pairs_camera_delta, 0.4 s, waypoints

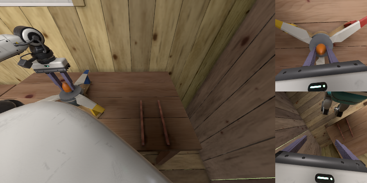R 341 -7 106, 0 71 71, -80 -43 43, 128. L -394 -20 519, 0 70 71, -99 9 -9, 42. Base. Head 37 45. Camera 479, 0 -71 -71

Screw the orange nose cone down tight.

R: position x=+0 y=+0 z=+0 | L: position x=+1 y=+0 z=+0 rotation rx=-0.1 ry=-35.4 rz=-35.6 grip=+15 | base forward=+0 left=+0 turn_left=+0.0
